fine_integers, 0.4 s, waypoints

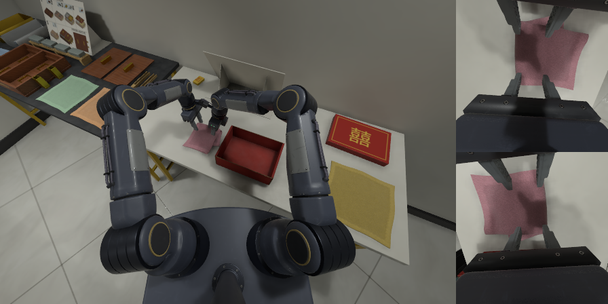R 589 64 59, 8 18 -98, 92 -38 0, 44. L 620 154 59, -7 -17 -98, -93 38 0, 44. Base. Head 0 60. Camera 42 0 777, 50 0 -87, 0 -100 0
58925,6388,5854,-25126,-16847,-2483,4391,61960,15388,5876,16652,-24730,1572,4393,0,0,0,3,10448

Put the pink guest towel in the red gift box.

51878,9933,3819,-25587,-16303,-2483,4391,55889,18434,3791,16075,-25081,1560,4393,3,18,-2,3,10437
